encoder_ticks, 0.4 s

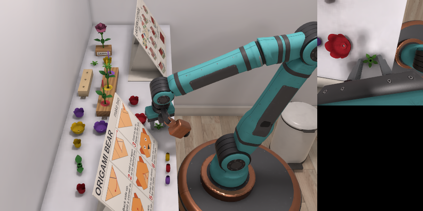R joints -9 -24 138 -11 63 -101, 393 15 17, 7 -16 -98, -91 -42 0, 44. Base. Camera 297 1019 1048, 7 -74 -67, -100 -10 0
1945,1777,3621,1925,2769,899,44,0,0,2048

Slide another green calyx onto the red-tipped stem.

1945,1779,3620,1926,2772,898,38,0,0,2048
